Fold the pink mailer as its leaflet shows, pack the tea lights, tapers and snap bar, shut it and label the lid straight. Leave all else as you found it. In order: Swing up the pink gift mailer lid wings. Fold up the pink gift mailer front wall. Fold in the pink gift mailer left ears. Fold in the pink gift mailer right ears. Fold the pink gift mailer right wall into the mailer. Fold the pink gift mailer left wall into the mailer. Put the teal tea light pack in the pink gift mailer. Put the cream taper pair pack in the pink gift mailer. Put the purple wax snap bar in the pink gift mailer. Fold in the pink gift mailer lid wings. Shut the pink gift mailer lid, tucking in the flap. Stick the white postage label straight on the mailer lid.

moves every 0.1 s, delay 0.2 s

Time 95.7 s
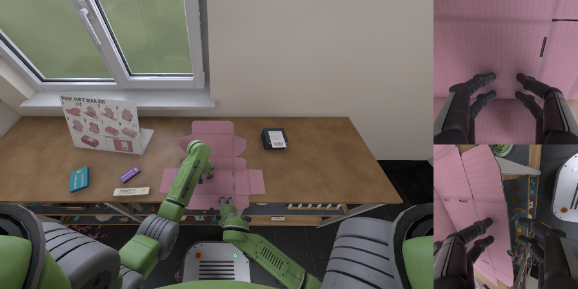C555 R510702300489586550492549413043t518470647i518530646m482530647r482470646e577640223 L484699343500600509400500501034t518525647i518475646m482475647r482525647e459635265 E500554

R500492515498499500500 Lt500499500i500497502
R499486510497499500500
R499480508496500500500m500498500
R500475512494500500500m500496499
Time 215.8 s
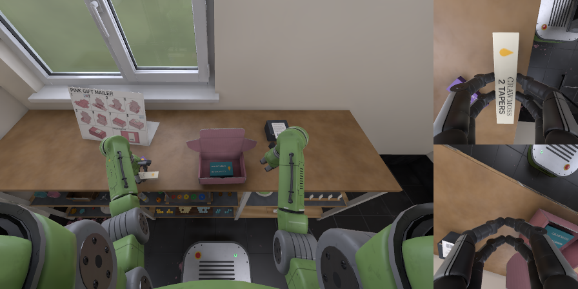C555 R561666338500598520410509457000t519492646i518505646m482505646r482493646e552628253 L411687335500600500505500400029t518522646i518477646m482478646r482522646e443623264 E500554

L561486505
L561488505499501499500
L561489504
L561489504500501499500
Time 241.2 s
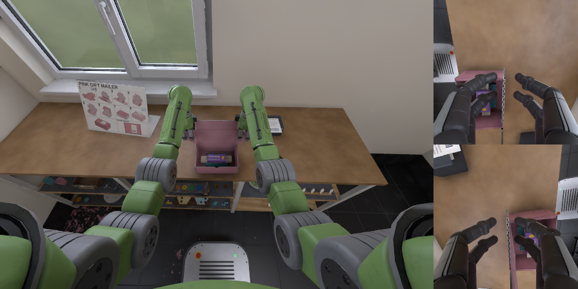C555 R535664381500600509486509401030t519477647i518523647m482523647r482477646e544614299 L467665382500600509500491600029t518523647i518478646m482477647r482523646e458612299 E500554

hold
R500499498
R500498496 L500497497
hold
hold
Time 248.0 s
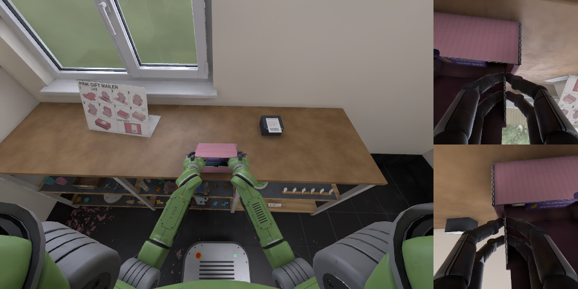C555 R526681359500559581400495504000t518493646i518506646m482507646r482494645e553640236 L476681359500559580400505496000t519504646i518492646m482493646r482506646e450637236 E500554

Rt500499499i500502499m500502499r500499499 Lt500501499i500498499m500498499r500501499
Rt500497500i500504500m500503500r500497500 Lt500503499i500496499m500496499r500502499
Rt500491500i500511500m500510500r500490500 Lt500511500i500490501m500491500r500509500
Rt500487500i500514500m500513500r500485500 Lt500516500i500487501m500487500r500514500
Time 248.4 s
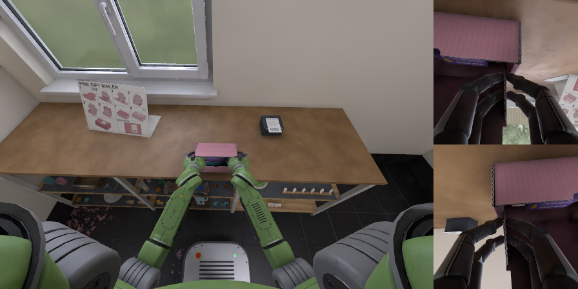C555 R526681359500559581400496503002t518489646i518508646m482509646r482491646e553640236 L476681359500559581400505496002t519508646i518490646m482491646r482509646e450637237 E500554

Rt500491500r500489500 Lt500512501i500490501r500513500
Rr500494501 Li500496500r500507500
Lt500501500
Lr500499500
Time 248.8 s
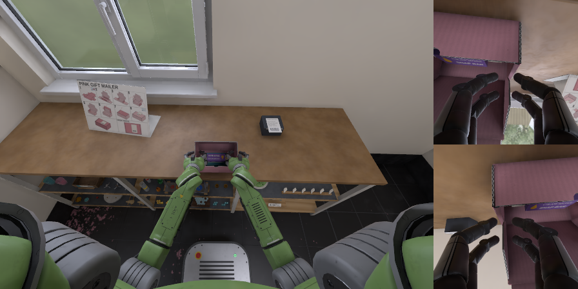C555 R526681359500559581400496503026t518477646i518520646m482520646r482478646e553640236 L476681359500559581400505496028t519522646i518478647m482479646r482521646e450637236 E500554

hold
hold
R501489485t500496500i500505500m500505500r500496500 L497489481t500497500i500503500m500503500r500498500
R503480470t500490500i500511500m500510500r500490500 L494479463500501501500t500496500i500504500m500504500r500496500
R510481462500499500500t500485500i500515500m500515500r500485500 L490477452497504503500i500504500m500504500
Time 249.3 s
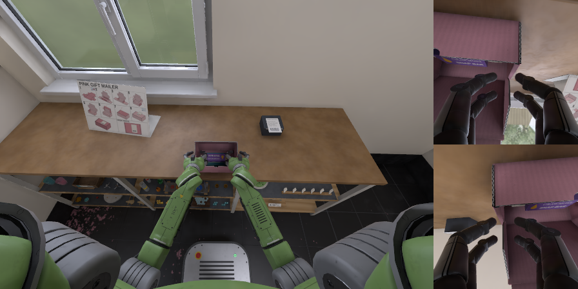C555 R526681358500559581400496503030t518477646i518523646m482523646r482476647e553640236 L476681359500559581400504496030t519523646i518477646m482477646r482523646e450637236 E500554

R519487465499498499500t500483500i500517500m500517500r500483500 L488482453493508507500t500496500i500504500m500504500r500496500
R525493481493490496500t500485500i500516500m500516500r500484500 L494485459489512512500t500496500i500504500m500504500r500496500e491490476
R526495500487482493500e483496504 L504486465486516515500i500504500m500504500e493495490
R524496514482475491500m500506500 L513484471482519517500t500496500i500504500m500504500r500496500e497500505
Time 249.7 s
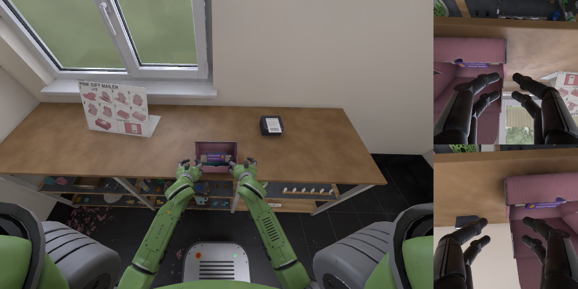C555 R532674345499561579400497500065t518459646i518540647m482540646r482460647e558636225 L472673341502565576400497504020t519518646i518482646m482482646r482518646e444632223 E500554

R520496522480471489500 L519482475479522518500t500496500i500504500m500504500r500496500
R517495525480469489500 L524478481478525518500t500496500i500505500m500504500
R517496525480468489500 L528476486478527516500t500496500i500505500m500504500r500496500
R514497521484466490500 L531473493478529514500t500496500i500505500m500504500r500496500
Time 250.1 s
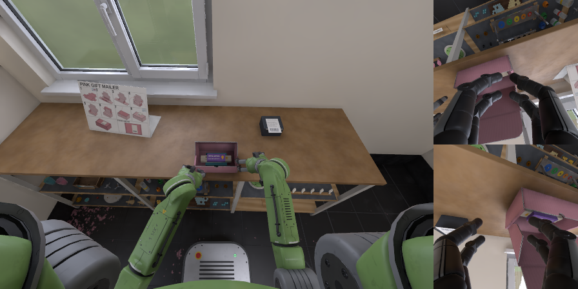C555 R540674350483579559407506464079t518452646i518548647m482548646r482452647e551635233 L478667327503582558409479534010t519513646i518487646m482487646r482514646e443632222 E500554

R510501518488465492500 L533471499477530512500t500496500i500505500m500504500
R505506515491464494500 L532471507477531510500t500496500i500505500m500504500r500496500
R501508514494463496500 L530472513478532508500t500496500i500504500m500504500r500496500
R497510513496463497500 L527475520479531505500m500504500r500496500
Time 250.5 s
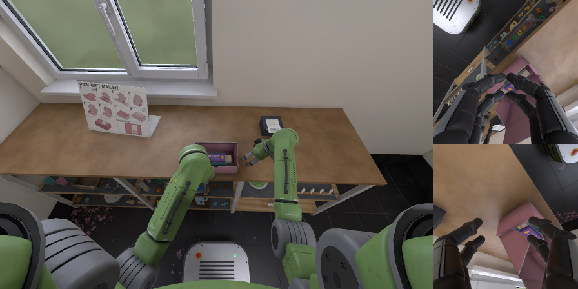C555 R545674358472591529436505424079t518452646i518548646m482548646r482452647e553631261 L490657324503596529435480573000t519508646i518493647m482491646r482510646e451626241 E500554

R494511513497464498500 L524477526479530502500t500497500r500496500
R487511512497470498500 L521480528480529500500t500497498i500507497m500505498r500496498
R480510512498480499500 L519483527482526499500t500496498i500508497m500506497r500495498
R476509510499488499500 L516486524485523499500t500496498
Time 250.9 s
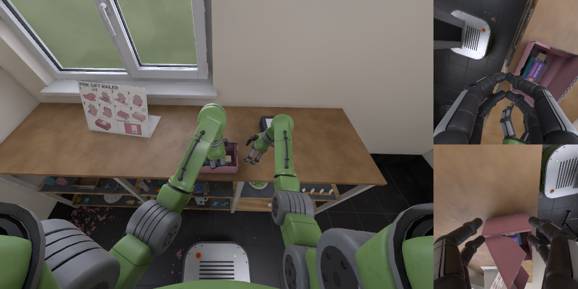C555 R543679363465594507483501401079t518452646i518548646m482548646r482452647e555626280 L501647333502600497475503597000t519506647i518493648m482493647r482507647e464610266 E500554

R483505505500494499500 L509490513491514499500r500495498
L503496503m500505498
hold
hold
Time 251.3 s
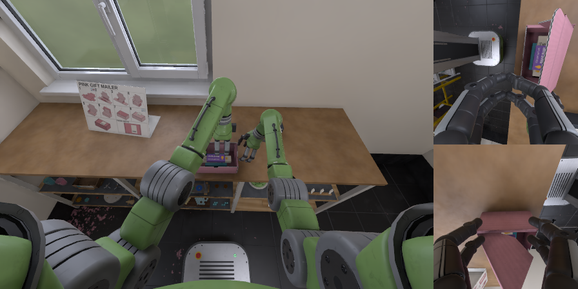C555 R535683365466594499499499400079t518452646i518548646m482548646r482452647e553623288 L506642340500598478501522598000t519507647i518494647m482494646r482507646e473594284 E500554

R499499499
Li500506497
L499501501t500496498
Lr500496498
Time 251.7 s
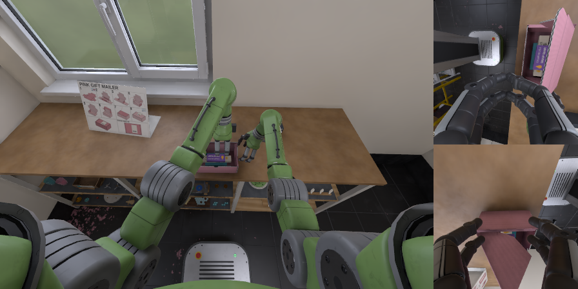C555 R535682366466594500499499400079t518452646i518548646m482548646r482452647e553623289 L507642341500598479501521598000t519507647i518494647m482494646r482507646e473595285 E500554

L499500499
Lt500497498
Lm500504498
Li500505497
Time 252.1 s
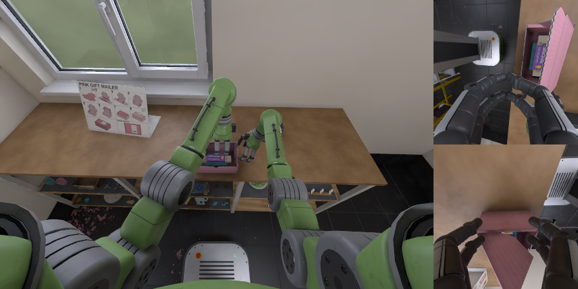C555 R535682366466594500499499400079t518452646i518548646m482548646r482452647e553623288 L506642340500598479500521598000t519507646i518494647m482494646r482507646e473595285 E500554

L499502500i500505498
L499506504
R498502499 L499509506500501500500t500497499
R495507499 L499509507i500505498e502504507
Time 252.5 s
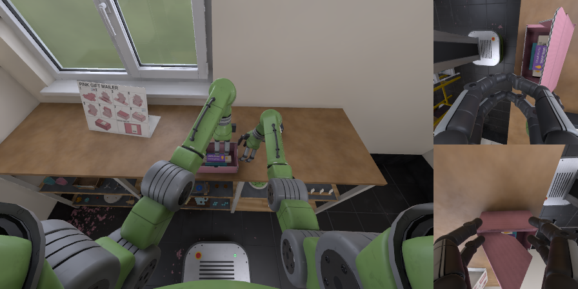C555 R535682366466594500499499400079t518452646i518548646m482548646r482452647e553623289 L506643341500598479500521598000t519507646i518494647m482494646r482507646e473595285 E500554

R493511499 L499507505e501501505
R492512498
R493510499501500500500
R495508499
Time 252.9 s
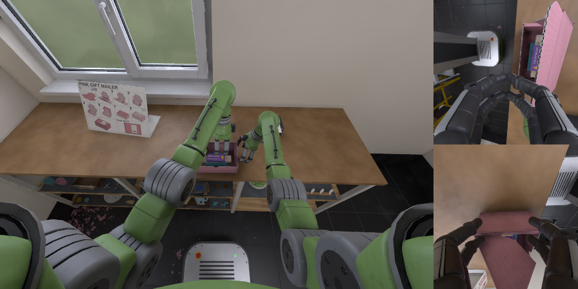C555 R534685366466594499499499400079t518452646i518548646m482548646r482452647e552624288 L506646344500598479501521598000t519507646i518494647m482494646r482507646e474596287 E500554

R497510497
R496514497 Li500504498
R496515497m500499501 L499502503m500504498r500497498
L499506506t500498498
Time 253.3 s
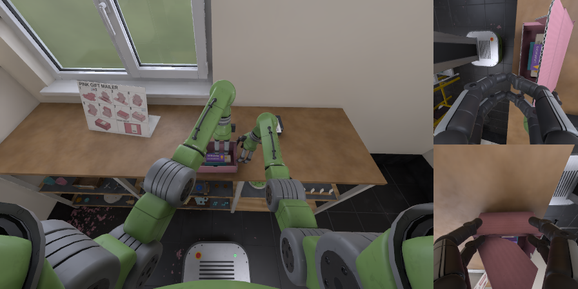C555 R532687367465594501499501400079t518452646i518548646m482549645r482453646e552625290 L506646344500598479501521598000t519507646i518494647m482494646r482507646e473596289 E500554

Rm500498502r500498501 L499510504
Rm500497503r500497501 L499512496e498506494
L499514488t500497499e496509487
Rr500495501 L499515485501500500500e495511483
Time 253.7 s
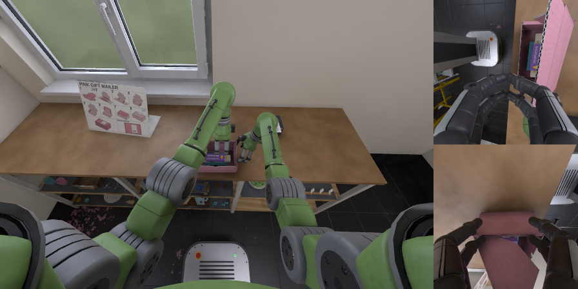C555 R532687368465594501499501400079t518452646i518548646m482550645r482454646e552624291 L506649345500598479501521598000t519507646i518495646m482495646r482507646e474598290 E500554

Rm500495503 L499516486502500500500e495512482
Rm500495503r500495501 L498515487504500500500e494511481
Rm500495503r500495501 L499517488505500500500
Rr500494501 L499518490506500499500
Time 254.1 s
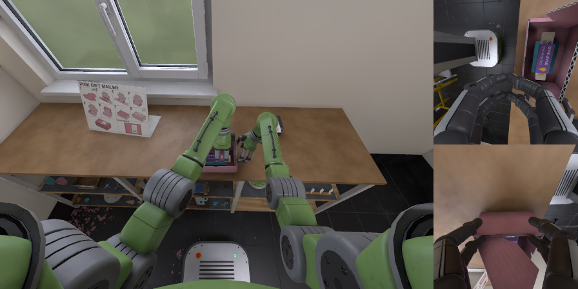C555 R532687368465594500499500400079t518452646i518548646m482550646r482454646e552624291 L506655340500598481501519598000t519507646i518495646m482495646r482507646e472602285 E500554

R496515496 L499519492508500499500
Rm500494502 L499520492510500500500t500498499
Rr500493501 L499520493510500500500
L498520495510500500500m500503498
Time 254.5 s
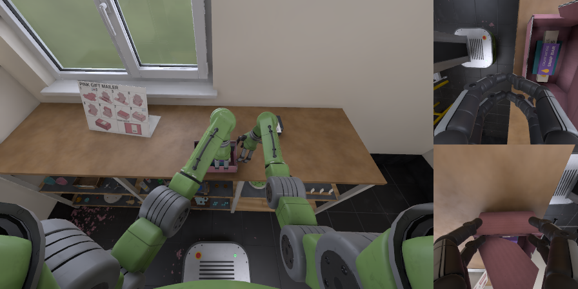C555 R532687368465594500499500400079t518452646i518548646m482550646r482454646e552624292 L506663336500600492501508600000t519507646i518495646m482495646r482507646e469610276 E500554

L498521497510500500500
Rm500493502r500492501 L499522499510500500500m500503499
L499522500509500500500m500503499
L499521502506500499500
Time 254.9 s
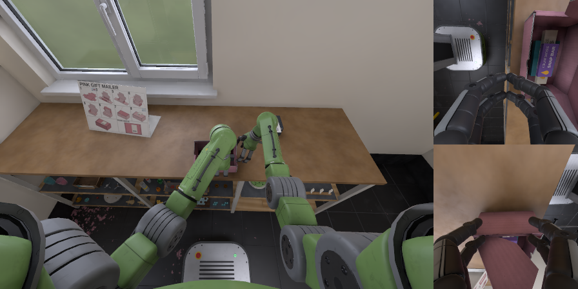C555 R532687368465594500499500400079t518452646i518548646m482549646r482453646e552624292 L506671334500600507501493600000t519508646i518495646m482494646r482507646e466619267 E500554

Rr500492501 L499520504503500499500
Rr500492501 L499520506
L499520508495500500500
Rm500493502r500491501 L499517512487500500500
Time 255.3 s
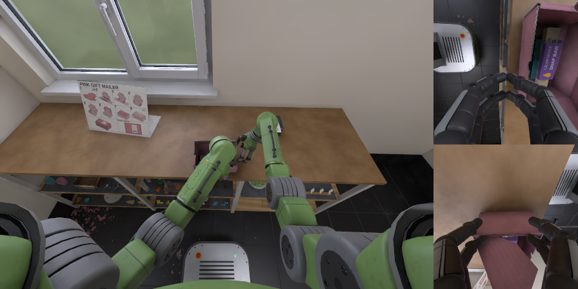C555 R532687368465594500499500400079t518452646i518548646m482549647r482453647e552624292 L506679335500599514501486599000t519508646i518495646m482494646r482507646e464624262 E500554

L500511516483500500500
L500504519483500500500
Rr500491500 L499500516487500500500
Li500503498
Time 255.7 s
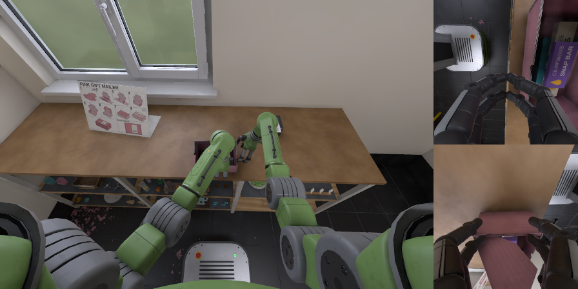C555 R532687368465594501499500400079t518452646i518548646m482548647r482453647e552624292 L507685339500600496501504600000t519508646i518495646m482494646r482507646e468622272 E500554

L498500503
Rm500492502
Rr500489500
hold
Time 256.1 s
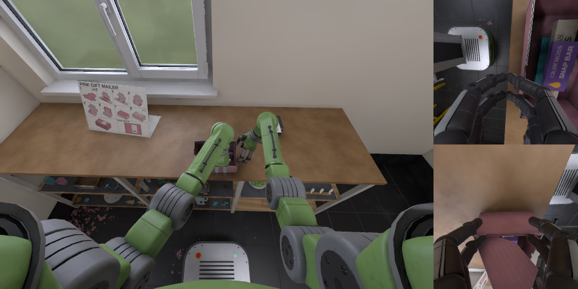C555 R532687368464593500499500400079t518452646i518548646m482549647r482453647e552624292 L506685341500599488501512599000t519507646i518494646m482494646r482507646e471618281 E500554

hold
L499501503m500504499
hold
Rr500489499 Lr500496499
Rm500492501
hold
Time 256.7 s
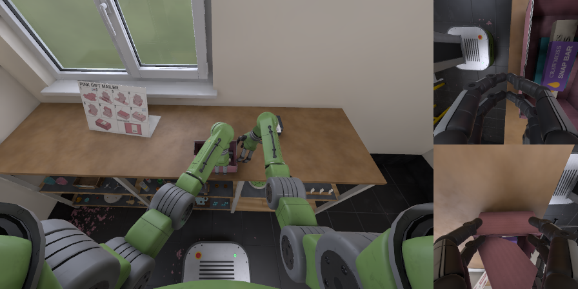C555 R532687368465594500499500400079t518452646i518548646m482549647r482453647e552624292 L506685342500599488501512599000t519507646i518494646m482494646r482507646e471618281 E500554

L499498499
Rm500492502r500495500 L498485487503500500500t500503500i500498500m500498499r500501499
L496471475509500500500t500512500i500487501m500489500r500510500
Rr500496501 L493460475518499500500t500517501i500481501m500483501r500516501
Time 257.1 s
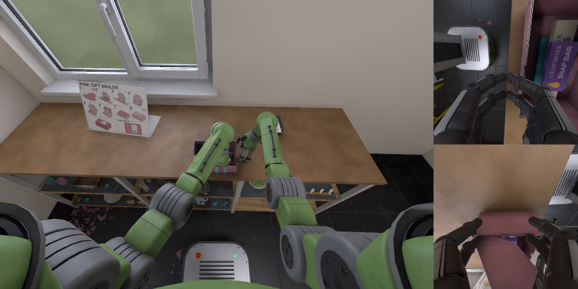C555 R532687368465594500499499400079t518452646i518548646m482549646r482448646e552624292 L506685341500599488501512599000t519507646i518494646m482494646r482507646e471618281 E500554

Rm500491502r500496501 L491454483525499500500m500485501r500515501
Rm500491502r500497501 L491451492529500500500
Rm500491502r500498501 L491450500529500500500t500501500i500497500r500503500
Rr500500501 L492452512524500500500
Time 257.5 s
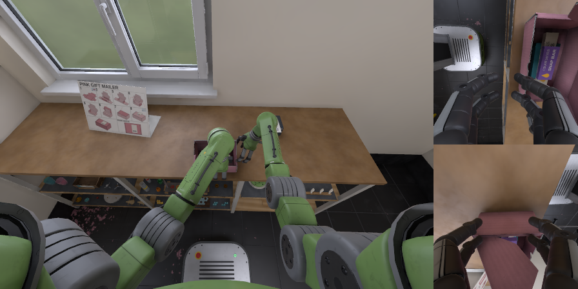C555 R532687368465594500499499400079t518452646i518548646m482548646r482448646e552624292 L504670333500599512500488599028t519523646i518478647m482480647r482520647e463620262 E500554

Rr500501501 L493455523519500500500
L494457530516500500500i500501500
Rr500502501 L495462532514500500500t500499500
Rr500503501 L496480535513500500500
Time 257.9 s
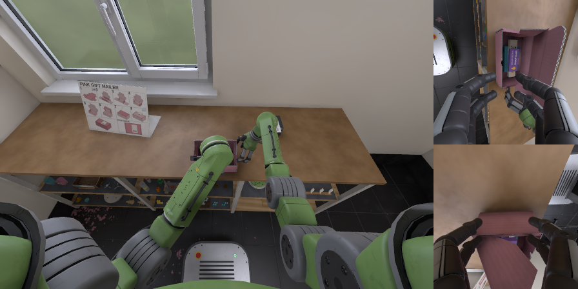C555 R532687368465594500499500400079t518452646i518548646m482548646r482448646e552624292 L501649338501589546500454589033t519524647i518475647m482477647r482524647e458622252 E500554

Rm500491502r500503501 L497499534512500500500t500499500i500501500m500501500
Rr500504501 L497506523508500500500
L498503510504500500500
Rm500490502r500505501
